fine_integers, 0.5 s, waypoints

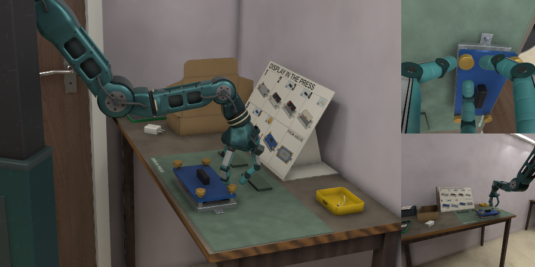R 265 -452 85, -3 14 -99, -21 97 15, 37, tips 0 -26 152, 23 13 152, -23 13 153. Base. Camera -1162 -755 731, 91 25 -34, 27 -96 2
26453,-45160,8544,3322,-30988,-2261,3668,0,-2644,15205,2312,1335,15237,-2319,1339,15257,0,0,0

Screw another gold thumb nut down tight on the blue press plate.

26423,-45114,6515,3261,-31013,-2193,3664,0,-2590,15215,2328,1371,15248,-2236,1302,15264,42,0,-5
